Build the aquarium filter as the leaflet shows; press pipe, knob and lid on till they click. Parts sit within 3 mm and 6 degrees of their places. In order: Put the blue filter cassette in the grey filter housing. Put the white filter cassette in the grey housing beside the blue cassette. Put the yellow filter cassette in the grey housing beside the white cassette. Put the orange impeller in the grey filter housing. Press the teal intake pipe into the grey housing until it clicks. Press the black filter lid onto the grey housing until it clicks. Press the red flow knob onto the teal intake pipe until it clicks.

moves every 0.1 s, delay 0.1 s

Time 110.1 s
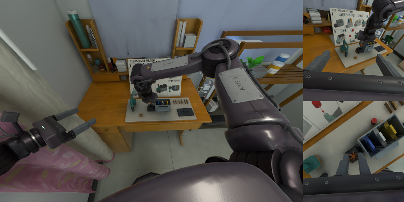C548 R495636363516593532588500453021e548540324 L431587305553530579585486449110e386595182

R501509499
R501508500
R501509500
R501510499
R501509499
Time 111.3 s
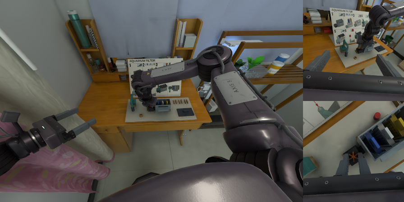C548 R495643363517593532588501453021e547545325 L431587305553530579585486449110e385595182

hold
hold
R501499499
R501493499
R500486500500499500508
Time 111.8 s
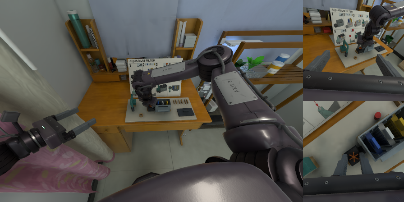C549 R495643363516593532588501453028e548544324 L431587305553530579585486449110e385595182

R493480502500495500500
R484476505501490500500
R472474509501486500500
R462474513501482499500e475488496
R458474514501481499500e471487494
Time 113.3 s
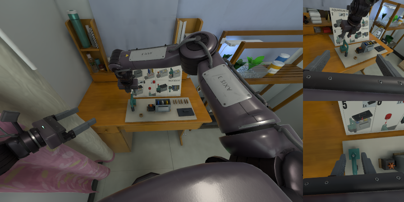C548 R462621374498592538600501504036e529535320 L431587305553530579585486448110e385595182

R501500499
R501504499
R501510499
R501518499
R501523499
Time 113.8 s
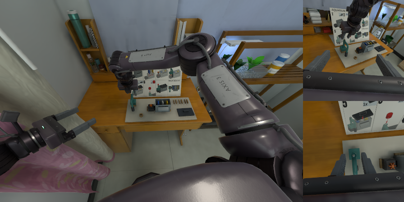C548 R462624374498592538600500503036e528538321 L431587305553530579585486449110e385595182

R501520499500500500500
R501513499500500499464
R501506499
R502503499
hold
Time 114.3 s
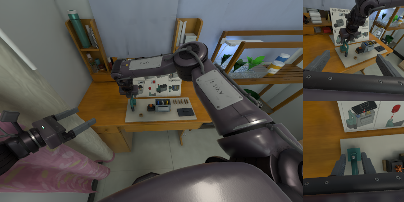C548 R462632374499592538600499504036e527542321 L431587305553530579585486449110e386595182

hold
hold
hold
hold
hold
R501494499
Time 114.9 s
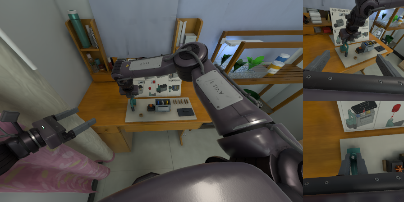C548 R462633374499592538600499504013e527542321 L431587305553530579585486449110e386595182

R502488499
R509484497
R518483494
R530484490500500501500
R540486486e541484502
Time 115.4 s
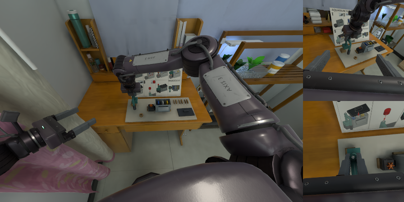C548 R470625372499592538600500504013e537536322 L431587305553530579585486448110e386595182

R546488484e544485500
R546489484e544488497
R542492485
R536496487
R525501491
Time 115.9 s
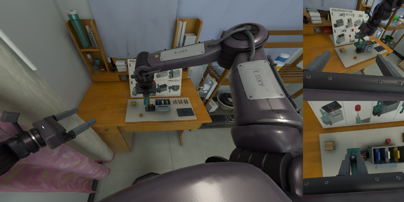C548 R492621364498592538600501504013e560530320 L431587305553530579585486448110e385595182

R514505495
R506504498
hold
hold
hold
R500504499
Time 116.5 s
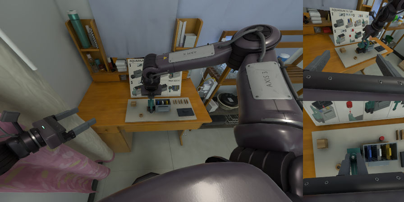C548 R496622363499592538600500504013e563531319 L431587305553530579585486449110e385595182

R500509499
R500512499
R500512499
R501511499
R502510499
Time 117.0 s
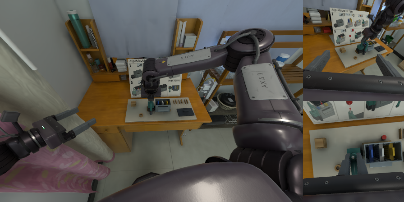C548 R495627362499592538600500503013e562534320 L431587305553530579585486449110e385595182

R503514499
R504519498
R505524498499500501500
R507527497
R508527497
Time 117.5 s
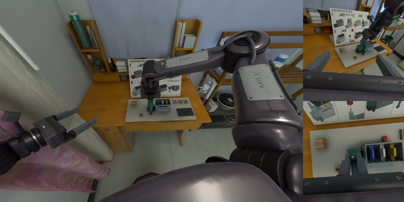C548 R495628364499591542600500503014e561535323 L431587306553530579585486448110e385595184

R508527497
hold
hold
R507519497
R505511498
R504504498
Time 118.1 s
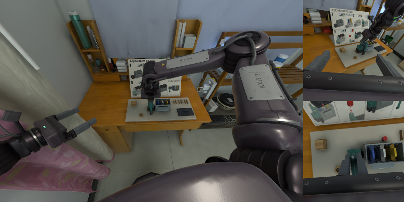C548 R495628364498591542600500504013e562535322 L431587306553530579585486449110e385595184

R503498499
R502497498
hold
hold
hold
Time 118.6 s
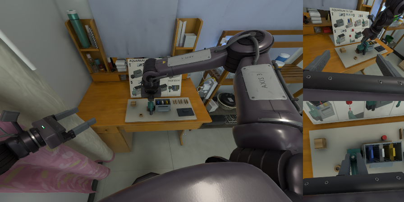C549 R495627362498592538600500503013e563534320 L431587305553530579585486449110e385595182

R501500501502500500500e496497500
R501500501503500500500
R501499500502500500500
hold
hold
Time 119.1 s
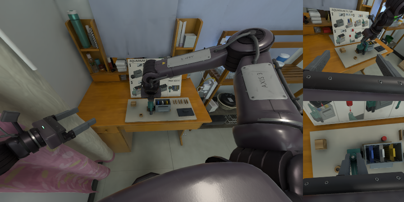C548 R495627363498591541600500503013e562533320 L431587305553530579585486449110e385595182

R501500499
hold
hold
hold
R501500499
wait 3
R501500499
R501501499
R501502499
R501502499
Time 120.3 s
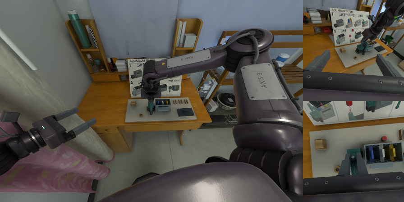C548 R495628363499591541600500503013e562533320 L431587305553530579585486449110e385595182

R501502499
R501502499
R501502499
hold
R500500500
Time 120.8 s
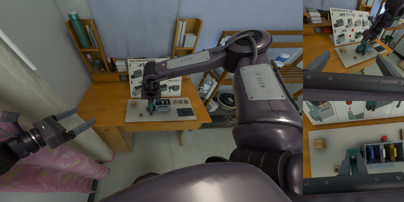C548 R495629363499591541600500503013e562534321 L431587305553530579585486449110e385595182

R500500500
hold
R501500499501500500500
hold
hold
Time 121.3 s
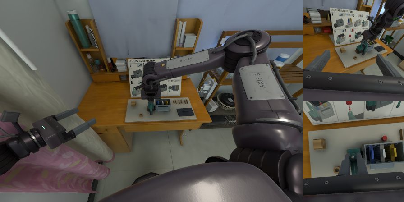C548 R495629363499591542600500503013e561534321 L431587305553530579585486449110e385595182

R501503499
R502507499
R503511498
R504515498
R504518498
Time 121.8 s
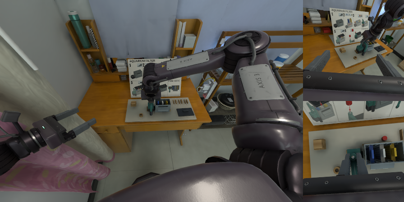C548 R495630364499590543600500503013e562535322 L431587306553530579585486448110e385595183

R504521498
R504521497
hold
hold
R502511498
R501502499497500500517
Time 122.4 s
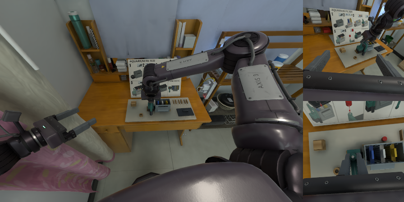C548 R495630364499590544600500503013e561535322 L431587306553530579585486448110e385595184

R500500499497500500500
hold
hold
hold
hold
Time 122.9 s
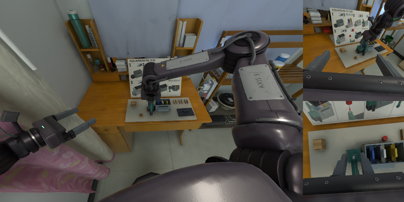C548 R495630363499591542600500503030e562535321 L431587305553530579585486449110e385595182

R501498500
R501493500
R501486500500500500528
R502478500
R505474499
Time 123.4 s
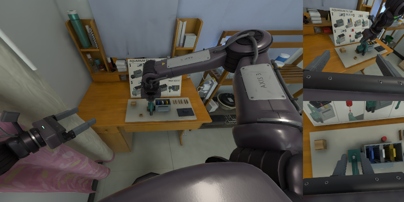C549 R495625363499591542600500503030e563532320 L431587305553530579585486449110e385595182

R516480498499500500500e515490493
R528492497498499500500e525495491
R541503496498499500500
R549512495498499500500
R552517494497499500500
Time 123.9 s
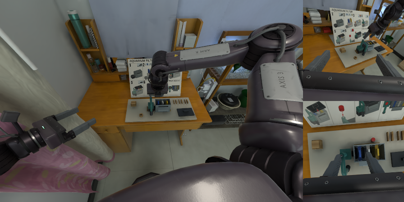C548 R509620362499592539600500504058e580532314 L431587305553530579585486448110e385595182

R551519494497499500500
R550519494498499500500e542525478
R551519493498499499500e541528474
R551519493497500499500e537528471
R550519494497500500500
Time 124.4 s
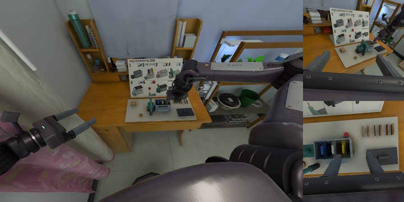C548 R537631358498594534600500506058e603546300 L431587305553530579585486448110e385595182

R546519495498499500500
R539519495498499500500
R526516495
R513512497
R505506499
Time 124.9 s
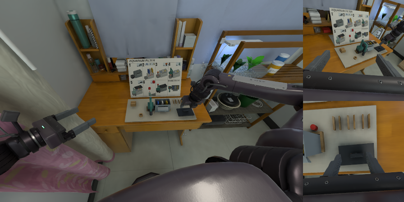C548 R557641356497595531600501507058e612553287 L431587306553531579585486448110e384595183

hold
hold
hold
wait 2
R499498499
hold
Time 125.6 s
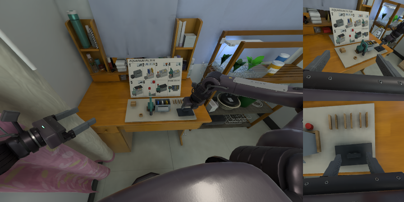C548 R558641356498595531600500507058e612553287 L431587306553531579585486449110e385595182

R499499499
hold
hold
R500503499
R500508500501500500500
R501514500502500500500
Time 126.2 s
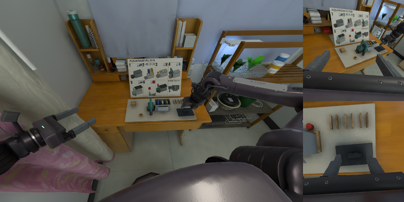C548 R557643356498595531600500507058e612553288 L431587306553530579585486449110e385595182

R501518500502500500500
R500516499
R500511499501500500460
R500506499501499500460
R500503499500499500460
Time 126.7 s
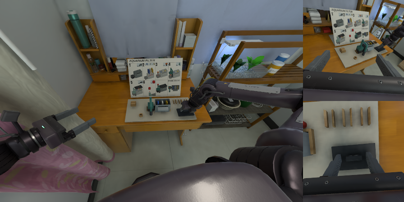C548 R558651356498594533600500507058e611554289 L431587306553531579585486449110e385595182

R500500499500500500500
hold
R500499499500500500460
R499499499500500500490
R500499499500500500490
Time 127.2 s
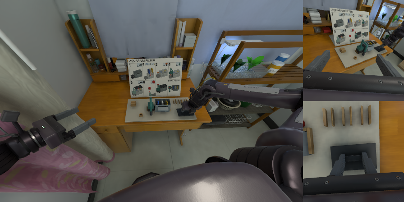C548 R558651356498594533600500507039e611554289 L431587306553531579585486449110e385595182

R500499499500500500490
hold
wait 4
R500493499
R499485499
R496473500
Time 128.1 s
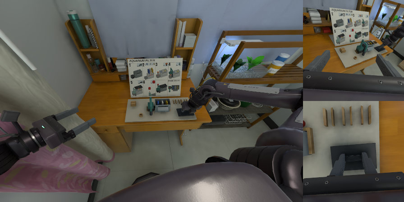C548 R557649356498594533600500507039e611554288 L431587306553531579585486449110e385595182

R492464500500501500500
R482460501
R471461503500501500500
R461468504
R454477505500501499500
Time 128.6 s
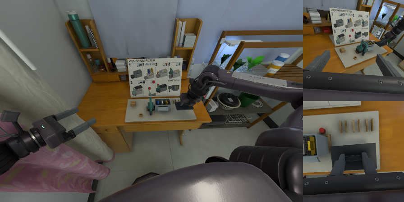C548 R547630358498594534600500506039e606549295 L431587306553531579585486449110e384595183

R451486506
R450492505500501500500
R454497504
R460501504500501501500
R473505502
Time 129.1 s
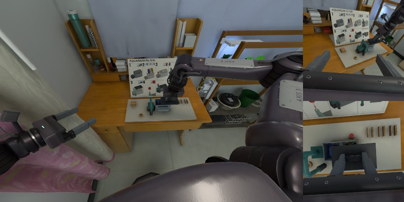C548 R522625361499594533600499504039e587542313 L431587305553530579585486449110e385595182

R487507501
R496505500
hold
hold
hold
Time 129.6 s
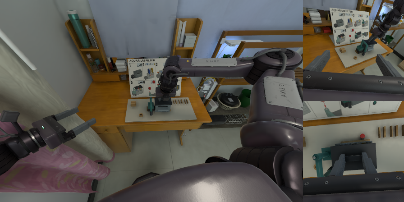C548 R516627362499594533600500504039e583543315 L431587305553530579585486449110e385595182

hold
hold
R502499499
hold
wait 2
R501502503
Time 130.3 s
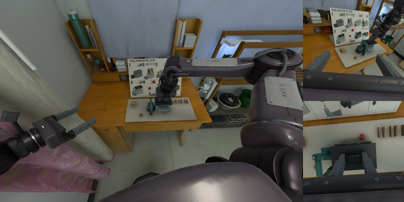C548 R516627362499594533600500504039e584543314 L431587305553530579585486449110e385595182

R501504506
R501505506
R501505504
R501505502
R501504500
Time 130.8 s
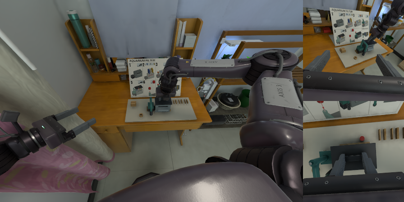C549 R517630365499594533600500504039e583544315 L431587305553530579585486449110e385595182

R500503499
R500503499
R501503499
R501503499
R501502499
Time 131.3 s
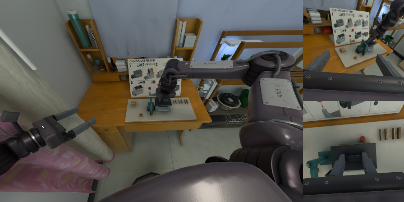C548 R516632365499594533600500504039e583545315 L431587305553530579585486449110e385595182

hold
hold
R502503499
R503507499
R504510498
R504513498
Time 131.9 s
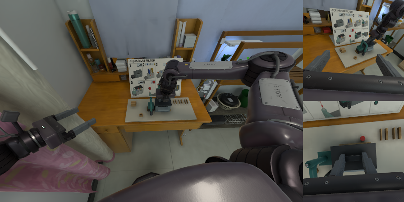C548 R517633365499594534600500504039e583546316 L431587306553530579585486448110e385595183

R504514498
hold
hold
R503506499
R502500500499499499513
R502499500
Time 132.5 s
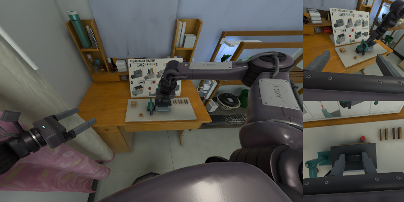C548 R516633365499594534600500504039e583546316 L431587306553530579585486449110e385595183

R502499499499500500500
hold
R501498499500500500484
R500493499
R500487500499500499500
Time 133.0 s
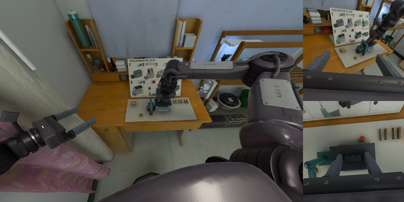C548 R517632365499594533600500504052e583545315 L431587305553530579585486449110e385595182

R503483503496500499500e495490501
R507483509493501500500
R512489519490501500500
R516500525487501499500e478493509
R517516525485502498500e469497513
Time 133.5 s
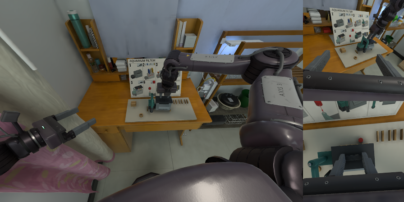C548 R520626371499598520600501503036e578541317 L431587305553530579585486449110e385595182

R512526521486502499500e465508515
R507519511492501500500
R502505502498500500500
R501498498
hold
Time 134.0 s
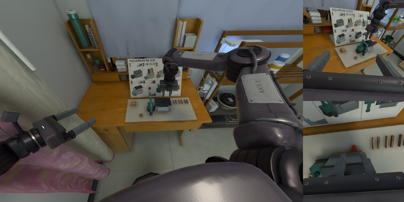C549 R524634377500600504600500502036e570543320 L431587305553531579585486449110e385595182

hold
hold
R501503501499500500500
R501507501497500500500
R501517500494499500500
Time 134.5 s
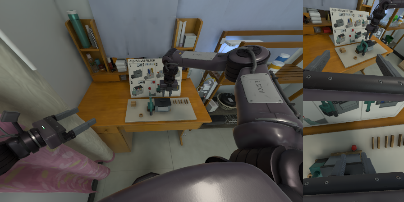C549 R524635378500600503600500502036e568544321 L431587305553530579585486449110e385595182

R502525499492498500500
R501522499493499500500
R500514499496500500500
R501506498
hold
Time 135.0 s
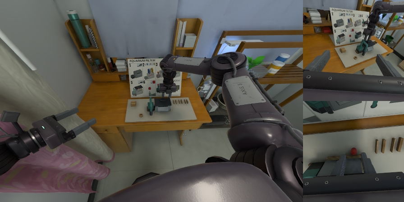C549 R524645378500600491600500503036e560550324 L431587305553531579585486449110e385595182

R501499499500500500500
R500499499
hold
R501500499
R501503499
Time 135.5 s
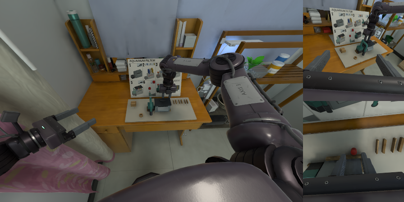C549 R524646378500600491600500503036e560550324 L431587305553530579585486449110e385595182

R501507499
R501513498
R501517498
R501515499
R500509499500499500464
